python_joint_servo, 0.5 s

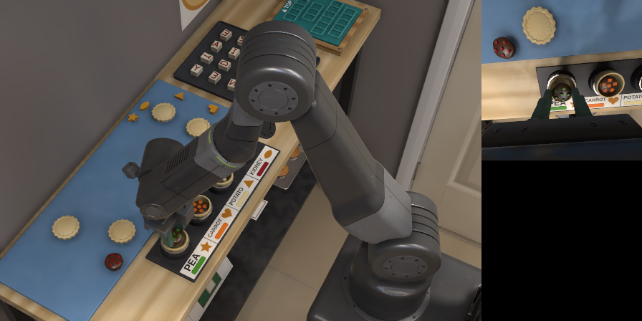R joints -22 39 102 0 39 23, 474 98 60, 0 0 -100, -1 -100 0, 35. Torso joints 508. Base. Camera 13 663 1226, 29 -54 -79, -88 -48 0
arm.servo_j([-0.386, 0.676, 1.782, -0.003, 0.682, 0.395])
arm.gripper.move(0.035)
torso.move(0.508)
base.move(0.000, 0.000, 0.000)

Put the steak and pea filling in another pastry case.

arm.servo_j([-0.386, 0.702, 1.785, -0.003, 0.655, 0.395])
arm.gripper.move(0.047)
